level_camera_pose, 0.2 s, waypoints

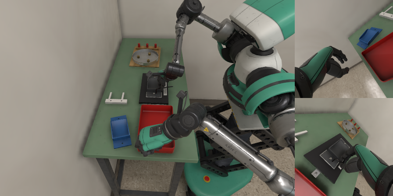R 65 607 688, -2 100 4, -19 -5 98, 0, tips 15 39 124, 24 54 126, 7 53 126, -10 43 56, -22 41 51. L 4 527 290, 0 100 -1, 100 0 -8, 21, tips 15 -29 124, 24 -65 125, 6 -64 125, -10 -40 66, -22 -39 60. Base. Camera 695, -1 71 71, 100 2 0
R516652422498600504481495598000t500500500i500500500m500500500r500500500l500500500 L501632323500600499600500492021t500500500i500500500m500500500r500500500l500500500 B500500500

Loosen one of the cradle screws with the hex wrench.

R514654424499600505481495598000t501516494i498492497m499491495 Li500501500
